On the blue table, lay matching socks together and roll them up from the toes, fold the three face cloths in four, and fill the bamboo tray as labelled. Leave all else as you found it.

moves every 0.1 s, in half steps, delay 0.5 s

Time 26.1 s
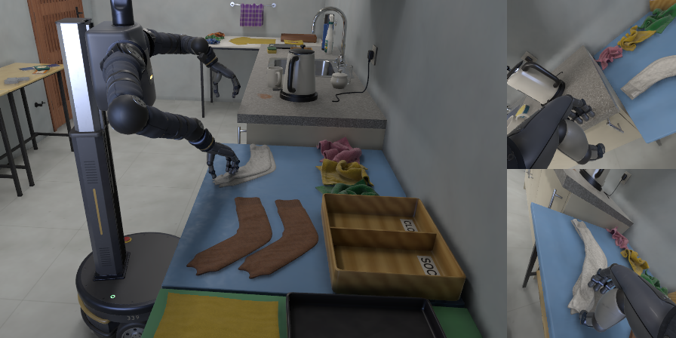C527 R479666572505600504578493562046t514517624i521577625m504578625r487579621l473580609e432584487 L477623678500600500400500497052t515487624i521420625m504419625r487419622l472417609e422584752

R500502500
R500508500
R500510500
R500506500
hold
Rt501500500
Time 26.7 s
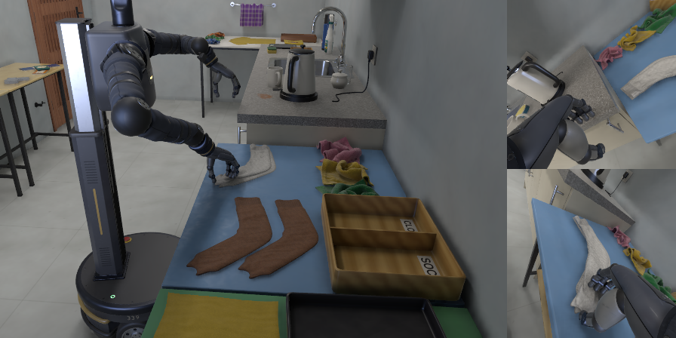C527 R479668572505600504578493562046t514517624i521577625m504578625r487579621l473580609e432585487 L477623678500600500400500497052t515487624i521420625m504419625r487419622l472417609e422584752

R500504500
hold
hold
Ri501501500
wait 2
Ri500501500
hold
R500506500t501508500i500492500m500492500r500492500l500491500
Rt500512500i500488500m500488500r500488500l500487500
R499504498i500488500m500488500r500488500
Rt500503500i500498500m500499500r500494500l500496500
Rt501509498i500495499m500498499r500494500l500496500
R499506498t502515496i499492498m500496499r500495500l500496500
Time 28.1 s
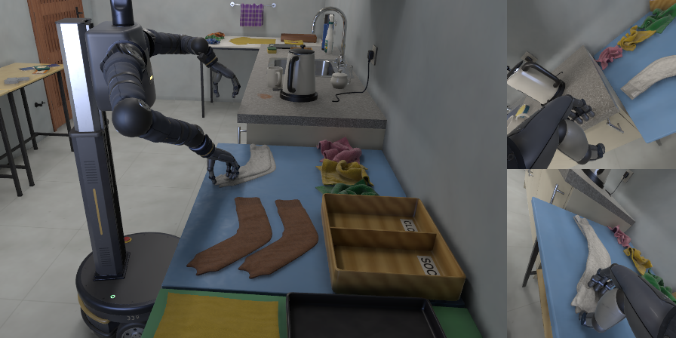C527 R479668572506600504578493562045t515517624i521576625m504576625r487577621l473578609e433586487 L477623678500600500400500497052t515487624i521420625m504419625r487419622l472417609e422584752

R499506498t502516495i499490497m500495499
Rt501511497m500496500l500497500
Ri500495499m500497500r500498500
Rl500498500
Rt500505499i500495500m500497500r500498500l500498500
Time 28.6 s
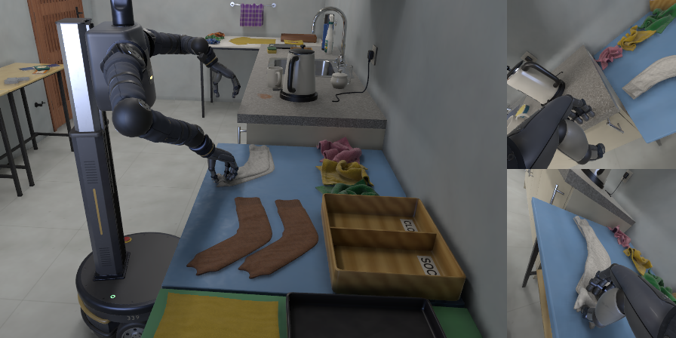C527 R479669572506600504578493563017t516533623i521564625m504566624r487563621l472565609e433586487 L477623678500600500400500497052t515487624i521420625m504419625r487419622l472417609e422584752

Ri500495499m500497500r500498500l500498500
Rt500506498i500494498m500497499r500497500l500498500
Rt500507498i500494498m500496499r500497500l500497500
hold
R500500500
R502496499497500504500i500494499r500499500
R504492498494502510500t501507497i500493498m500497499
R504482500490502516500t501508497m500497499r500499500l500499500
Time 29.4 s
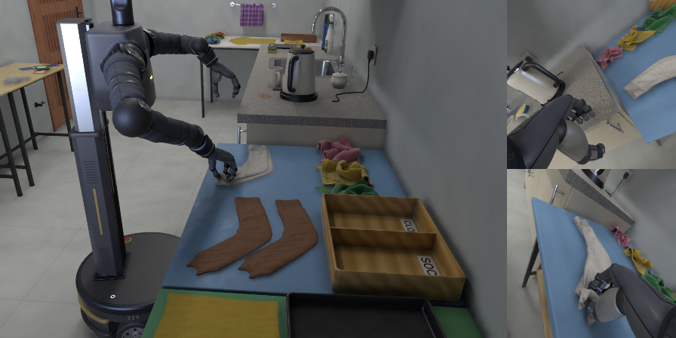C527 R479669572506600504578493563004t516540621i521558624m504560624r487557621l472559609e433586487 L477623678500600500400500497052t515487624i521420625m504419625r487419622l472417609e422584752

R506476504485500519500i499493498m500496500r500499500
R507476505485500519500
R508478507485500519500t500509497r500499500l500499500
R511480508485500519500i500493498m500497499r500498500l500498500
R511480508484500522500t501510497
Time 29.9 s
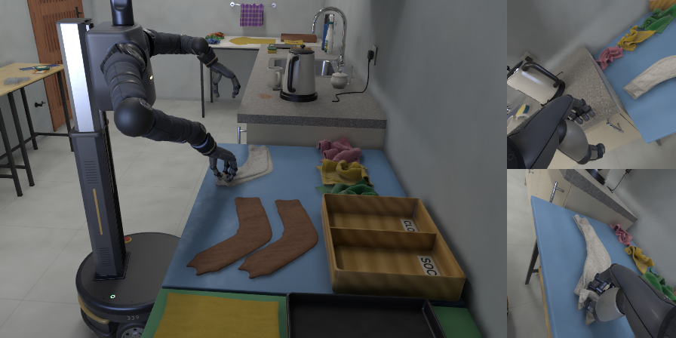C527 R480666572499600500579501562002t516541622i521557624m504559624r487556621l472558609e435585488 L477623678500600500400500497052t515487624i521420625m504419625r487419622l472417609e422584752

R512482510484500522500i500492498m500497499
R515484512485500519500t501511496i499492497r500499500
R516488514485500519500m501496499r500499500l500499500
R516490514485500519500i499491497
R514492511487500514500
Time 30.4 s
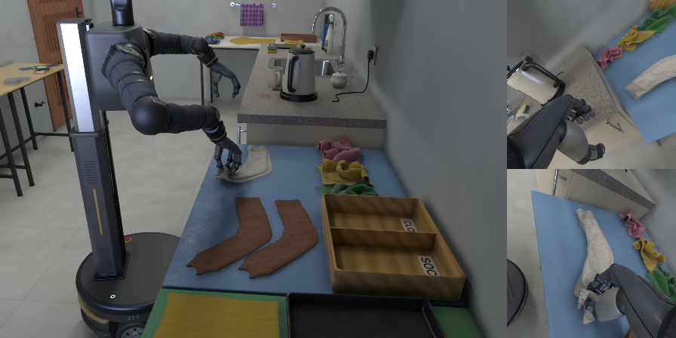C527 R482660573479596484576527560001t516540622i521557625m504557625r487553621l472555609e445586492 L477623678500600500400500497052t515487624i521420625m504419625r487419622l472417609e422584752

R509494509491500509500r500499500
R505498504t501512496m500496499l500499500
hold
hold
Rt501513495i499491497m500496498r500499500
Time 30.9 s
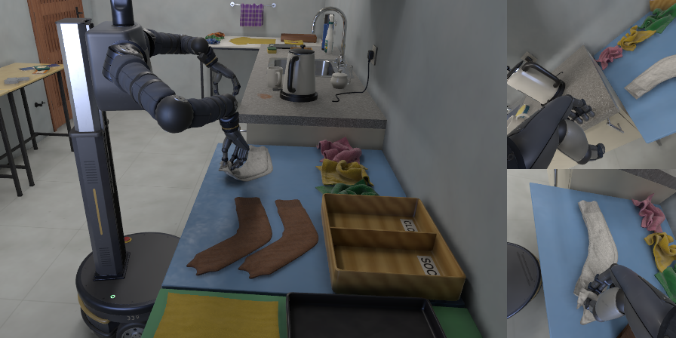C527 R485657576464589472570546555001t516540623i521556625m505556625r487552621l472554609e458588501 L477623678500600500400500497052t515487624i521420625m504419625r487419622l472417609e422584752

Rl501499500
R504500503496500505500
R508498507492500511500m500496498
R514496513489500514500
R519498515487500518500
R520500517484500522500e546500551
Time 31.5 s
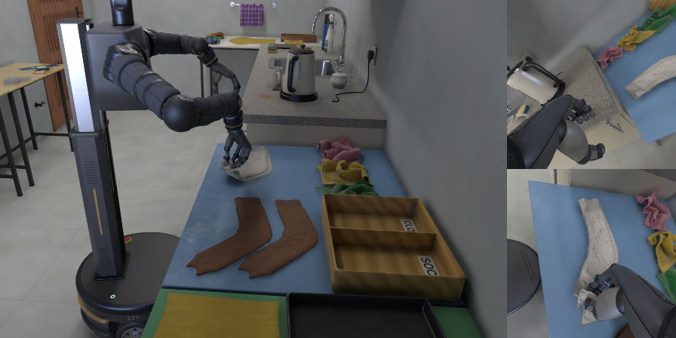C527 R485657577463588471569547554001t516540623i520556625m504556625r487551621l472553609e459588502 L477623678500600500400500497052t515487624i521420625m504419625r487419622l472417609e422584752

R519500515483500520500e545498553
R519500515483500520500
R517500516483498520500
R517502516483498520500
R519504515483500520500
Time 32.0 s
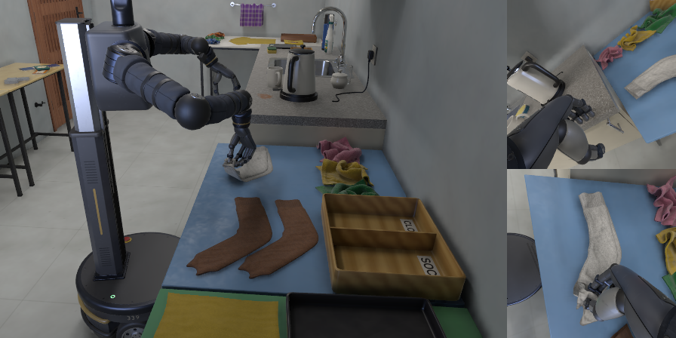C527 R489656580449577461560564548001t516540623i520556625m504556625r487551621l473552609e468589512 L477623678500600500400500497052t515487624i521420625m504419625r487419622l472417609e422584752

R519508515483500520500
R518510513484500522500i500490497
R516514514484500522500
R516518514483500520500t501514495
R516522514483500520500m500496499r500499500
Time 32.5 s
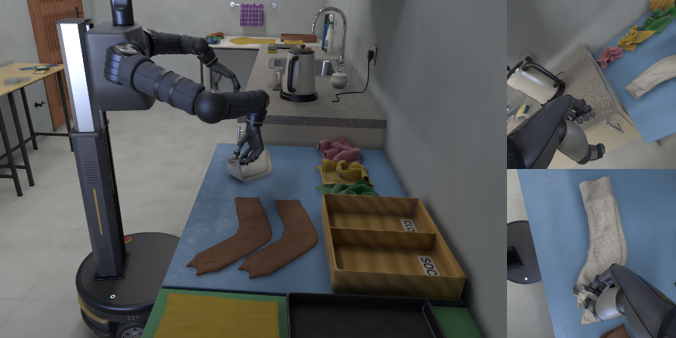C527 R494656584436558449546581536001t516540623i520556625m504555625r487551621l473552609e478590527 L477623678500600500400500497052t515487624i521420625m504419625r487419622l472417609e422584752

R516522514485500519500
R514518511488500515500i499490496l500499500
R510514506492500511500t501515495m500495498
R505508504496500505500
hold
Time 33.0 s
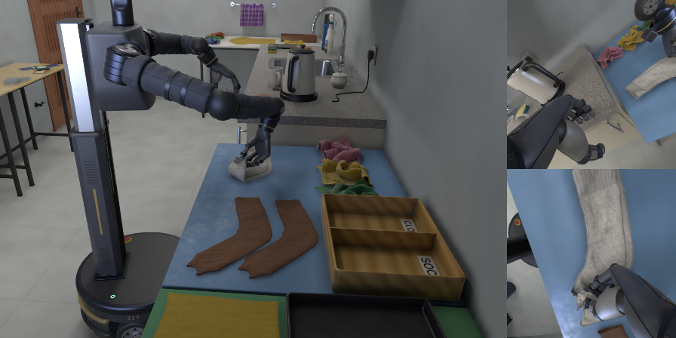C527 R498660587427536442528593522001t516540623i521555626m504555625r487550621l473552609e484594545 L477623678500600500400500497052t515487624i521420625m504419625r487419622l472417609e422584752

Rt501515494m501495498r500499500
Rl500499500
hold
R502504499502498499500
R503510501503498496500
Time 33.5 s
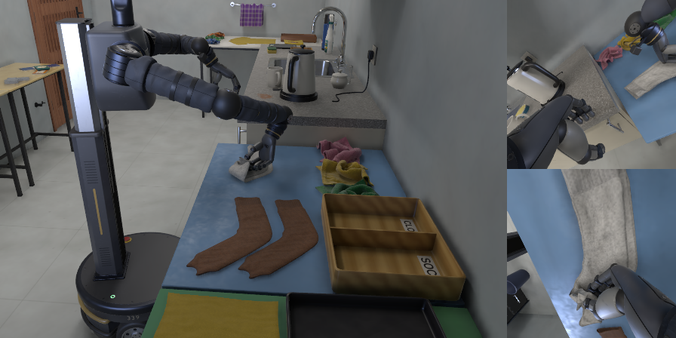C527 R500662589424527441522596517000t516540624i521556626m503555625r487550621l473551609e485597555 L477623678500600500400500497052t515487624i521420625m504419625r487419622l472417609e422584752

R504512503503500496500
R504512503503500496500
Ri499489496
Rt501516494
hold
Ri500489496
